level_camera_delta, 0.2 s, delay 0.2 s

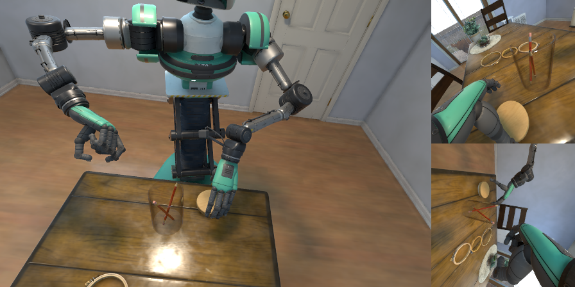R -240 436 381, 5 61 -79, 99 7 12, 17, tips 17 24 106, 17 69 108, 7 44 74, -10 40 66, -22 39 59. L 49 620 437, -23 97 1, 6 0 100, 96, tips 15 22 118, 21 -116 118, 4 -116 120, -13 -116 116, -28 -113 96. Camera 688, 7 67 74, 99 -11 0

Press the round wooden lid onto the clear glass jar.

R500500500500500500501t500500500m500500500r500500500l500500500 L501541508500500500500t500489504i500504502m500502501r500501501l500500500
